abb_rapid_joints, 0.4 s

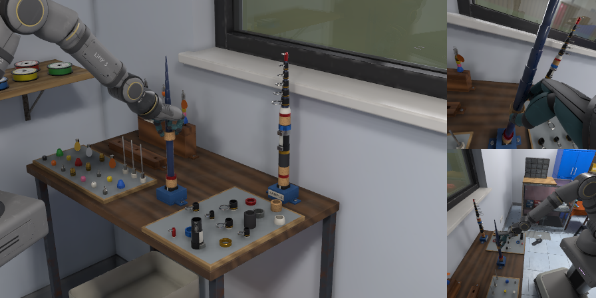R joints 19 32 2 105 3 -4 39, 592 -136 186, 39 32 -87, 64 -77 0, 12, tips 12 23 104, 12 57 105, 6 38 53. Torso joints 564. Base. Camera -677 -905 748, 83 41 -38, 43 -90 -2
MoveAbsJ [19.1,32.1,1.9,105.4,3.4,-3.9,39.2], vmax, fine, tool0;
g_MoveTo 12.2;
Set_thumb [12.1,22.6,104.5];
Set_index [12.4,57.1,105.1];
Set_middle [5.6,37.7,52.8];
Set_torso [564.3];
Set_base [0.0,0.0,0.0];

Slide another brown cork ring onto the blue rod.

MoveAbsJ [20.0,45.4,2.9,102.9,2.9,-14.7,38.8], vmax, fine, tool0;
g_MoveTo 0.0;
Set_thumb [12.8,35.9,101.3];
Set_index [14.5,43.6,101.3];
Set_middle [5.6,37.9,52.5];
Set_base [-0.1,0.1,0.0];
